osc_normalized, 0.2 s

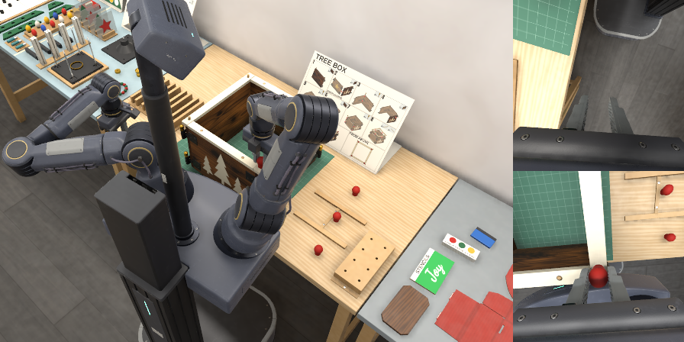R 260 -74 258, 0 0 -100, -12 -99 0, 27. L 152 426 163, 0 0 -100, -100 -8 0, 30. Base. Camera -523 -569 1313, 54 35 -77, 56 -83 1

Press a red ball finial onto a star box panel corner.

[-0.005, 0.000, -0.043, 0.000, 0.000, 0.000, 1.00, -0.003, -0.001, 0.001, 0.000, 0.000, 0.000, 0.46, 0.000, 0.000, 0.000]
